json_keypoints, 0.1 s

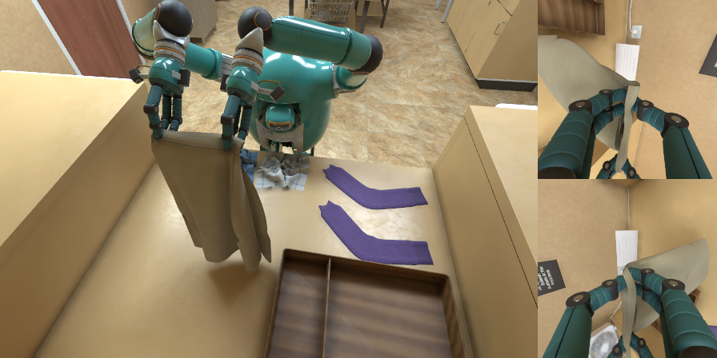R 636 -142 512, 78 3 -62, -62 -5 -78, 0, tips 0 -8 143, 12 7 145, -12 8 145. L 639 5 508, 79 -8 -61, 61 4 79, 1, tips 0 10 144, 12 -9 146, -12 -8 145. Base. Camera 1009 183 878, -62 -17 -77, -21 98 -5
{"right": {"points": [541.8, -145.2, 587.1, 641.9, -141.5, 520.3, 629.5, -142.5, 504.7], "thumb": [0.0, -8.1, 142.7], "index": [11.5, 6.7, 144.8], "middle": [-11.5, 8.1, 145.1]}, "left": {"points": [544.4, 15.3, 580.9, 645.6, 5.8, 516.5, 633.0, 4.9, 500.1], "thumb": [0.0, 9.5, 143.9], "index": [11.5, -8.6, 145.6], "middle": [-11.5, -7.8, 145.4]}, "base": [0.0, 0.0, 0.000]}

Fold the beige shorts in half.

{"right": {"points": [541.6, -145.3, 584.7, 641.8, -141.6, 518.1, 629.3, -142.6, 502.3], "thumb": [0.0, 7.9, 133.8], "index": [11.5, -6.2, 138.7], "middle": [-11.5, -6.1, 138.2]}, "left": {"points": [544.1, 15.4, 578.1, 645.3, 5.8, 513.5, 633.1, 5.0, 497.7], "thumb": [0.0, -9.3, 133.8], "index": [11.5, 6.1, 138.3], "middle": [-11.5, 6.1, 138.9]}}
